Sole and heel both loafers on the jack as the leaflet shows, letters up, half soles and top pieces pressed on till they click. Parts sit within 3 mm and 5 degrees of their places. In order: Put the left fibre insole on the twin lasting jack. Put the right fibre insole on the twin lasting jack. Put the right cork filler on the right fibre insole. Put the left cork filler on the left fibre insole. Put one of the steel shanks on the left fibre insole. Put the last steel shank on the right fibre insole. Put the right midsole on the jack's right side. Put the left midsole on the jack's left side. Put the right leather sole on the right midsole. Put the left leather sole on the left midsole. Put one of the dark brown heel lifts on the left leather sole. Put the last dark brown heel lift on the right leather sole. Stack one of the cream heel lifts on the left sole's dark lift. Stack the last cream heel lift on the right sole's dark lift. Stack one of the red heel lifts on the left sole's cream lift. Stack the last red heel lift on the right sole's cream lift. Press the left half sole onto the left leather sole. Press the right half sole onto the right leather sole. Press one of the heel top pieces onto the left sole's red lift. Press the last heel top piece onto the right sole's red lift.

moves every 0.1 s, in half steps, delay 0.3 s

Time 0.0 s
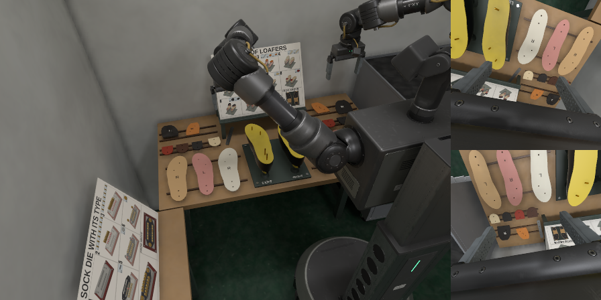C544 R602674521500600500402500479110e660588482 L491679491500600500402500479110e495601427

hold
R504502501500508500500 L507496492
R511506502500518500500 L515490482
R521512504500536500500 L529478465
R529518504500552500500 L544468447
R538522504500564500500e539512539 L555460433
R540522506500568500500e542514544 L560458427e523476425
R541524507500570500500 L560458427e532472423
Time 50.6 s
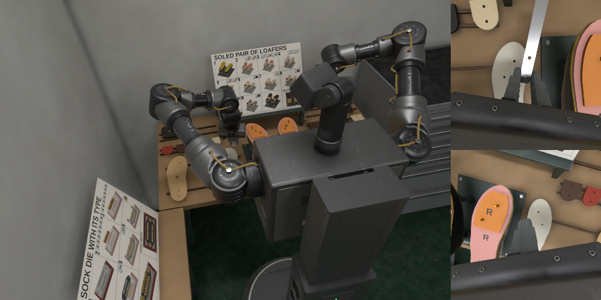C544 R574717523480596521579503562000e643629493 L491740504503595530599500490017e436652466

R551554575514476515500 L524458431498490500500e539432500
R516570582514478515500 L524460433498490500500e545436498
R492572575511482514500 L524464440498490500500e553430497
R482560559508486510500 L522474452498492500500e554434494
R482546547506488509500 L524480462498492500500e556440496
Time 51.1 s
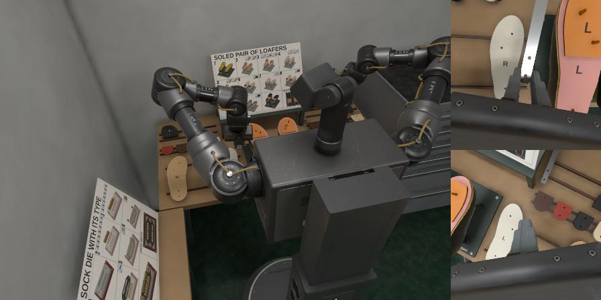C544 R596721535466590528565501576000e669641484 L497730487500595530600500499017e442637466

R482542541506490507500 L527484465498494500500e592394472
R481546543506490509500 L532482468500494500500e657338433
R482550547506490509500 L537482471500494500500e725322395
R484554551506488511500 L543480474500492500500e750364378
R480558558508486510500 L553482478500492500500e700428403
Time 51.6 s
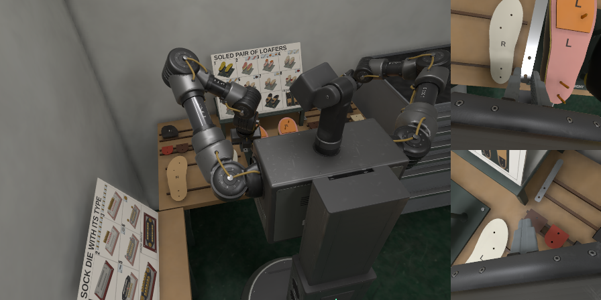C544 R593736550455584529555501584000e667653489 L503723475498596529600500506017e458619464

R477568564509484512500 L566490483500492498500e615478446
R474562561508486510500 L565498490499492496500e550502487
R478550548506490507500 L554502496500494498500e522510505
R486526528503494505500 L536500498500496500500e508510510
R494510510 L520500498e503506505
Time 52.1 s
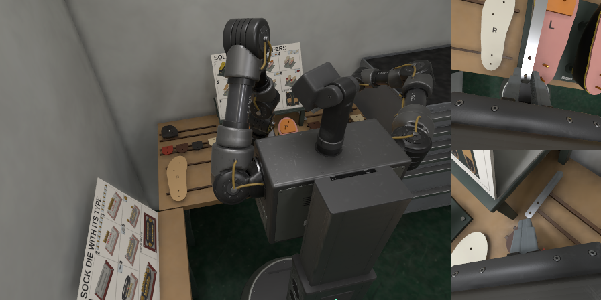C544 R590749563444578528545501589000e658666496 L515720469496595529599501512017e505592442

hold
hold
hold
hold
R500500502
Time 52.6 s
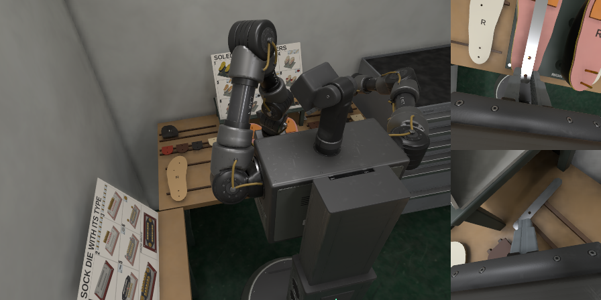C544 R587757570440575526540500592000e651674498 L523720468495596529599500515017e508593443

R497500513 L500506500
R492500528 L500512500502502500500e495514522
R483504545 L498518500e492520528
R474508551 L498520500e490522531
R466514542 L500526500e492530537
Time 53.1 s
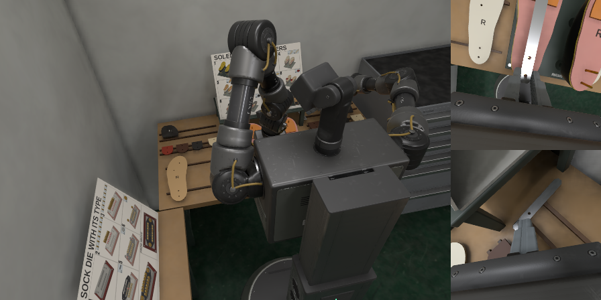C544 R587756571440575526540500592000e651674499 L523720468495596529599500515017e508594443

R467518528 L500530500e489538545
R476522513 L500532500e493540544
R489520506 L500528500e498534537
R507512503 L502518500
R523506503
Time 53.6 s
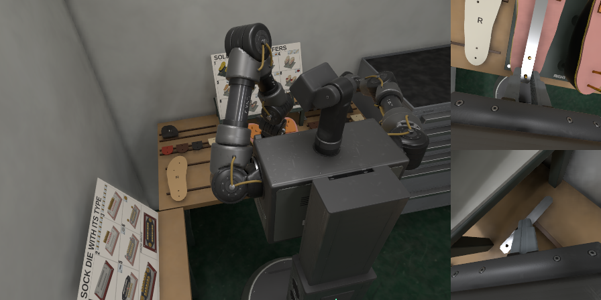C544 R580759580440575526540500592000e636680503 L523726468496595530599500514017e506600452

R536506504
R540506506 L500500500
R540506506
R542506505
R538506504 L500500500498500500500
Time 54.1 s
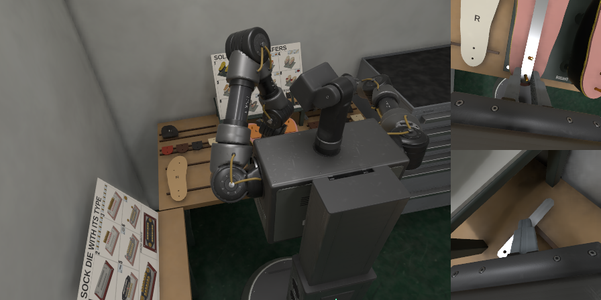C544 R582761582439575527540500592000e634682503 L523730468496595530599500514017e506605457

R531504503500502498530
R519496502500504498500
R510488500498506498500
R502486500495514497500
R502488500494522493500
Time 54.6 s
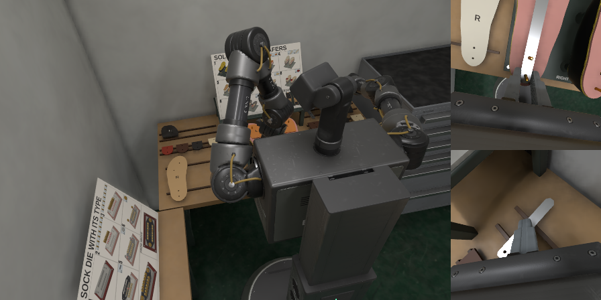C544 R591761583439575527540500591003e637683502 L523730468496595530599500514017e506605457

R502490500492530492500
R504492499490534492500
R506492499490538492500
R505492497490538490500
R503490497490538490500
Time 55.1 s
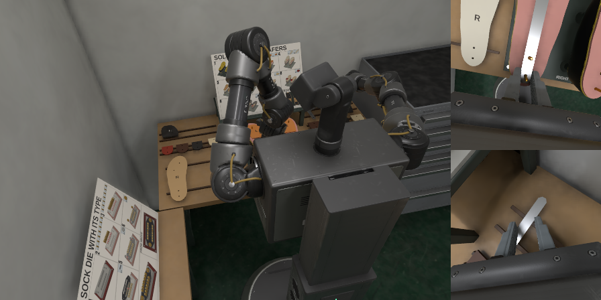C544 R592759583447578532553502585030e641678502 L523730468496595529599500514017e506605457

R502490498488538490500
R503492495488538490500
R503490497490538490500
R505492495490538490500
R503492495490538490500
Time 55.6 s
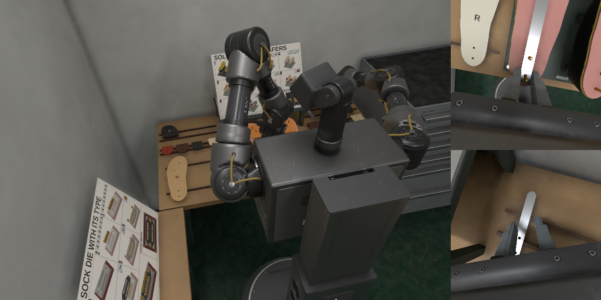C544 R593757583465585539578504563030e641673502 L523730468496595529599500514017e506605457

R503492495490534492500
R501492496492528493500
R503494497495520495500
R502496498495514497500
R502498498497508497500
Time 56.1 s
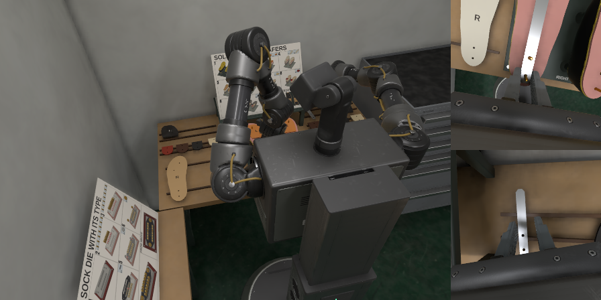C544 R594755582484591539594502535030e634669504 L523730468496595529599500514017e506605457

hold
R500500500
hold
hold
hold
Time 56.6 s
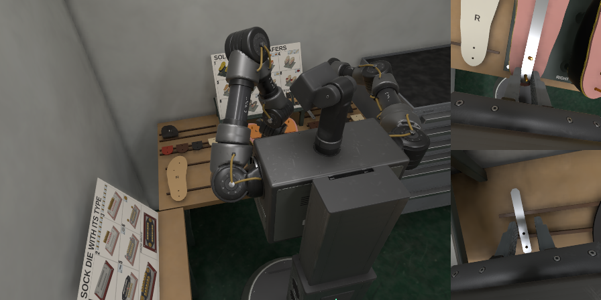C544 R595754581491592538597500524030e630668504 L523730468496595529599500514017e506605457

hold
L498502500
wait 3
R492510500499500506500 L500500500500500500513
R484520500498502511500
R484532500498502509500
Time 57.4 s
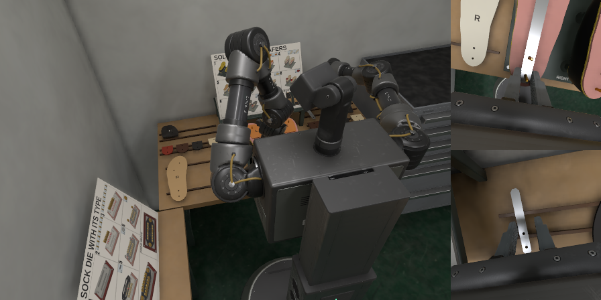C544 R595754581491592538597499524030e630669504 L523730468496595530599500514017e506605457

R485534499497500507500 L500498500
R494534499 L500482498e479490496
R498526500 L498464500500500500540e457480491
R500516498 L489442506500500500540
R498506498500500500470 L477434517498500500540
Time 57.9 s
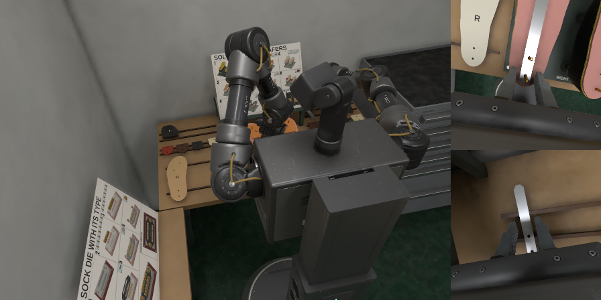C544 R592760581486592536597506523030e629673505 L523730468496595530599500514030e506605457

L453450537494502499540
L430478554491504498530e363512510
L415496568489504498500e339548529
L411500571489504498500e344562524
L411500571489504498500e357566513
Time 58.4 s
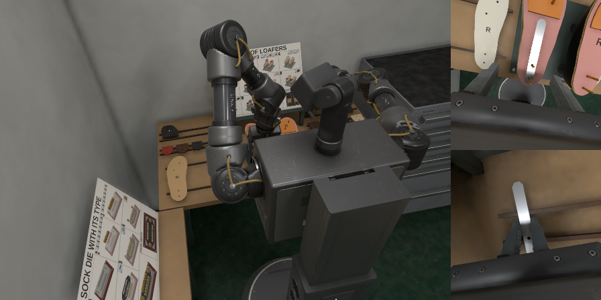C544 R592763581485592536597506523017e628676504 L517717473496596527599500513095e489598452

L412500566490506500500e380566504
L416510564488506501500e405566505
L420526563488506501500e424570510
L432556554487506499500e448580524
L449582538487506499500
